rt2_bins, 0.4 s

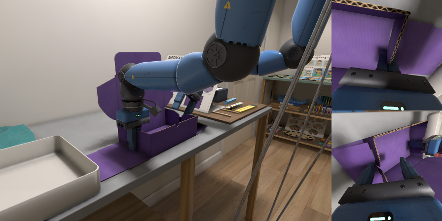R 446 -19 85, 0 62 -78, 0 78 62, 72. L 448 208 15, 0 0 -100, 0 100 0, 7. Base. Camera -54 569 311, 68 -68 -28, -71 -71 0

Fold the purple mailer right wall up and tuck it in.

0 128 134 119 67 128 129 88 128 128 128 128 128 128 255 128 128 128
